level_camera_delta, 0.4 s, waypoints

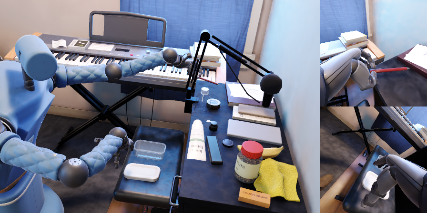R -118 975 1186, 0 100 0, 17 0 99, 96, tips 17 -18 119, 29 108 123, 6 112 122, -19 112 118. L 246 736 1562, 56 81 -17, -38 7 -92, 0, tips 17 -33 107, 25 -57 110, 6 -44 67, -13 -42 59. Camera 1568, 3 51 86, 100 -6 0

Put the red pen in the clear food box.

R500500500t500500500i500504497m500500500r500500500 L429490499499497504499t500497499i500505497m500500500r500500500
